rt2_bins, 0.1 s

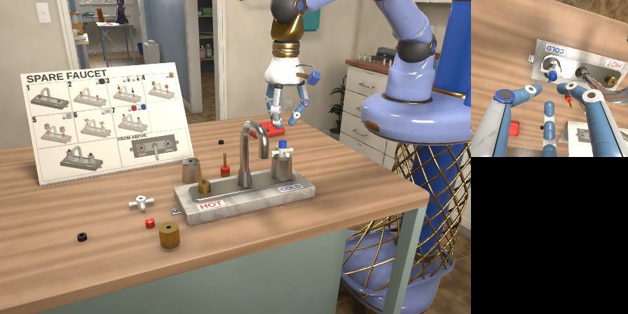R 640 174 1021, 0 0 -100, 96 -30 0, 29, tips 0 -22 147, 20 11 147, -20 11 147. Base. Camera 1046 881 1290, -34 -84 -41, -93 38 -1

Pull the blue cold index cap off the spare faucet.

0 129 131 126 129 128 115 203 128 128 128 128 128 128 128 128 128 128 128 128
